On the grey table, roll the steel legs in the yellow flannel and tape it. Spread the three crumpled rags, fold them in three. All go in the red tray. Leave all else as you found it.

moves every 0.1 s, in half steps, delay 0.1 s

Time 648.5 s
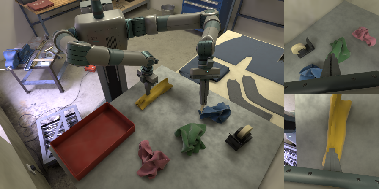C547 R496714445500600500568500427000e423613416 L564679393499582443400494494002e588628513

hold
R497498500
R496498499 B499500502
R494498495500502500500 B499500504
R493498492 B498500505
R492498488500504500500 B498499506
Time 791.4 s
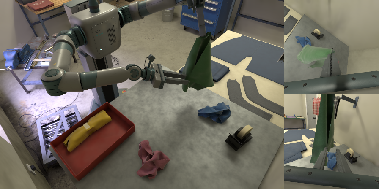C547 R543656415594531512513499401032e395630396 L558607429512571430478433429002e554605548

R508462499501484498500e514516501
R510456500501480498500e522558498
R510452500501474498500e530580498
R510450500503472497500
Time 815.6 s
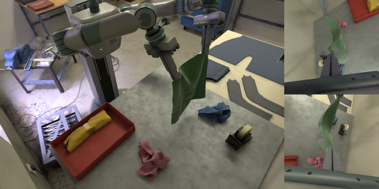C547 R526630387542589483564458436002e417596414 L563630425491578439436543564002e555618540

R496510466 L499512469
R495510465 L501510470
R496510463 L499510469
R496512463 L499510469
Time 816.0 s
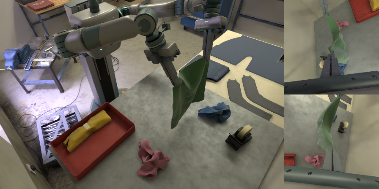C547 R525632381542589483564458436002e418598413 L564632419491578439436543564002e553618535

R498512465 L501512470
R498512465 L501512470
R496512466 L501512470
R496510466 L501512470
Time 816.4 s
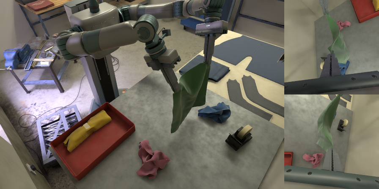C547 R525635374542589483564457436002e420601412 L564634413490578439436542564002e549618528

R497508472 L500510474
R498506478 L501506480
L500502490
hold
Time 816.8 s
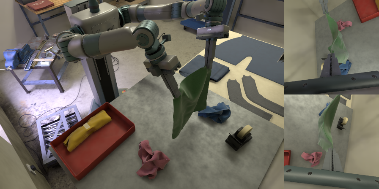C547 R525636369542589483564458436002e421602412 L564636409491579439436543564002e547618525

hold
R497498503
L497498503
hold
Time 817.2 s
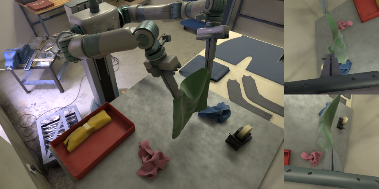C547 R525636369542589482564457436002e421603412 L564636408491578439436543564002e546618524

hold
hold
L496498502
hold
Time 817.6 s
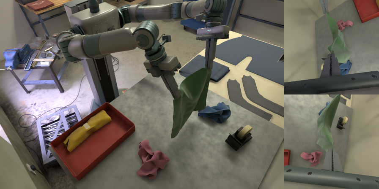C547 R525636369542589482564457436002e421603412 L564636408491578439436543564002e546618524

hold
hold
hold
hold
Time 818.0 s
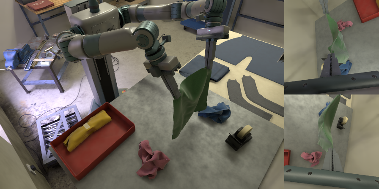C547 R525636369542589482564457436002e421603412 L564636408491578439436543564002e546618524

hold
hold
hold
hold
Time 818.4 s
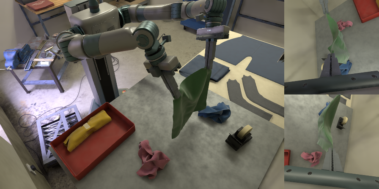C547 R525636369542589482564457436002e421603412 L564636408491578439436543564002e546618524

hold
hold
hold
hold
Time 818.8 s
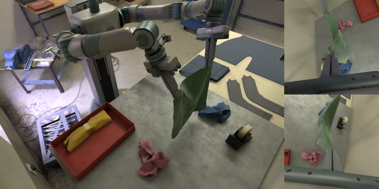C547 R525636369542589482564457436002e421603412 L564636408491578439436543564002e546618524

hold
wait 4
R493500505 L492500507
R488504508 L488504511
R477508512 L483508517
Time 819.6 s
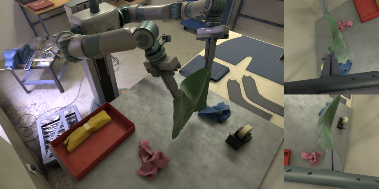C547 R524637369542589482564457436002e420603412 L564637409491578439436543564002e547619525

R472512516 L480512522
R469514516503500500500e467502484 L477514525
R471516517e468504485 L476518524502502501500
R473520517 L477522522
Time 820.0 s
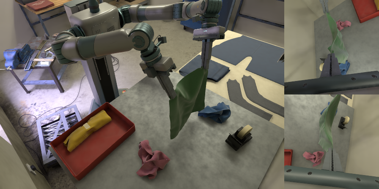C547 R521639371542589483564457436002e415603409 L561639412491578439436543564002e550621528

R475524518500500500500 L480524522
R478530518 L480528522500500500500
R479532517498500499500 L482530522
R479532519 L481532521498500499500
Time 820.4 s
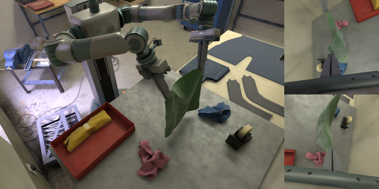C547 R517643374542589483564457436002e408604406 L558643415491579439436542564002e553624533

R479530519 L482532522
R478530521 L480530522
R477528522498498499500 L478526524498502499500
R474524526 L476524527
